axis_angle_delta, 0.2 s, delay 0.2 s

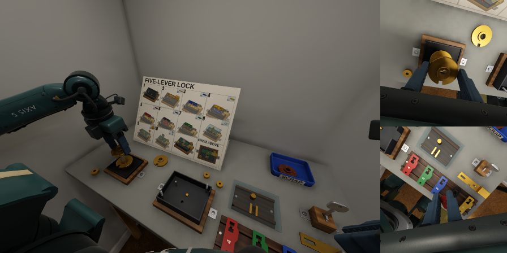R 253 -148 174, 14 14 -98, 74 -67 1, 12. L 297 377 103, 7 -6 -100, -3 -100 6, 55. Base. Head 24 34. Camera 110 36 401, 75 34 -57, 41 -91 0

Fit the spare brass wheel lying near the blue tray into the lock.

right position: 0.0 0.0 0.0; gripper: 0.0
left position: 0.0 -0.1 -2.2; rotation: 0.03 0.08 -1.00 0.5; gripper: 4.6
base: 0.0 0.0 0.0
